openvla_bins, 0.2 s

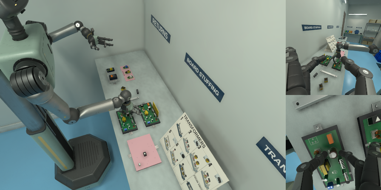R -116 138 1345, -1 58 82, 100 -7 6, 29, tips 0 -24 145, 23 96 135, 0 22 147, -23 95 136. L -313 -358 1311, 62 63 -47, -78 46 -42, 39, tips 0 29 145, 23 -99 132, 0 -28 146, -23 -99 132. Base. Camera 1125, 0 -68 -73

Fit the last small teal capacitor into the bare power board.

128 128 128 128 128 128 59 128 128 128 128 129 127 128 128 128 128 129 127 128 128 128 128 128 128 80 128 128 128 128 128 128 128 128 128 128 128 128 128 128 128
